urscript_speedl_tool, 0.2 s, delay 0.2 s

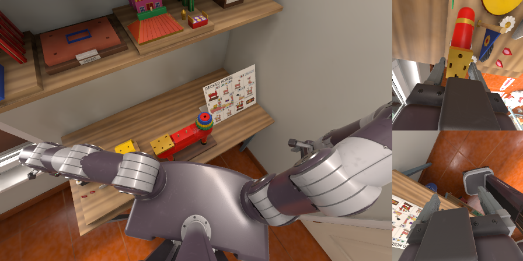R 441 648 182, 1 100 0, -20 0 -98, 94. L -701 851 189, -1 100 0, 51 1 -86, 58. Base. Camera 972, 0 89 46, 100 0 0

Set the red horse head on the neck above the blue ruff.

speedl(in_tool([0.000, 0.000, 0.000, 0.00, 0.00, 0.00]), a=5) # right
rq_move(0) # right
speedl(in_tool([0.002, -0.001, -0.003, 0.00, 0.00, 0.00]), a=5) # left
rq_move(147) # left
set_base([0.000, 0.000, 0.00])
